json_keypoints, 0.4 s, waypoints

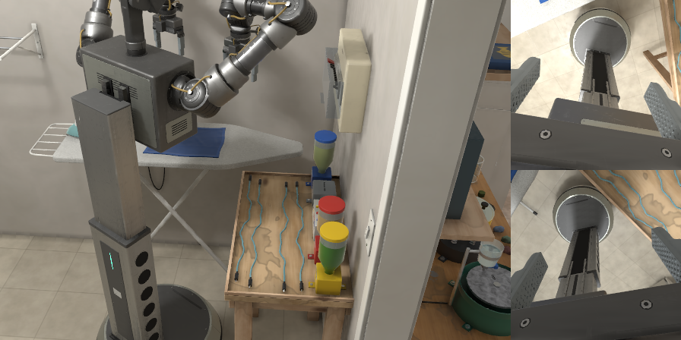R 335 -197 544, 0 0 -100, 0 -100 0, 110. L 299 113 565, 0 0 -100, 0 -100 0, 110. Base. Camera -982 -1287 1298, 66 50 -56, 62 -79 2
{"right": {"points": [335.4, -197.5, 663.5, 335.3, -132.4, 543.7, 335.4, -262.4, 543.4]}, "left": {"points": [299.7, 113.6, 685.3, 299.5, 48.3, 565.5, 299.3, 178.3, 565.1]}, "base": [0.0, 0.0, 0.000]}

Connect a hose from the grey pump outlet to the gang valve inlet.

{"right": {"points": [331.5, -199.3, 664.5, 331.7, -134.0, 544.7, 331.7, -264.0, 544.4]}, "left": {"points": [296.6, 111.4, 686.1, 296.7, 46.2, 566.2, 296.5, 176.2, 566.0]}, "base": [-0.1, 0.0, -0.207]}
